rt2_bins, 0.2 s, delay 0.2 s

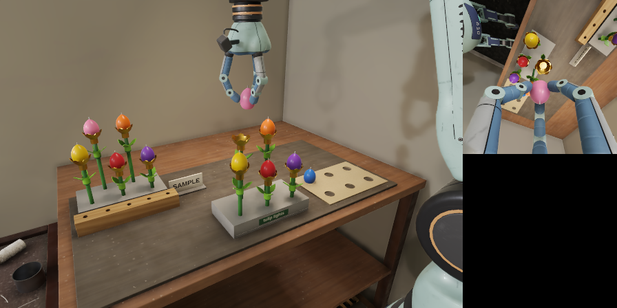R 398 -114 305, 0 -1 -100, 92 -39 0, 30, tips 0 -22 146, 20 11 146, -20 11 146. Base. Camera 31 407 452, 57 -71 -41, -79 -62 -2

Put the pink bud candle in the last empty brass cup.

0 128 129 118 128 128 128 229 128 128 128 128 128 128 128 128 128 128 128 128
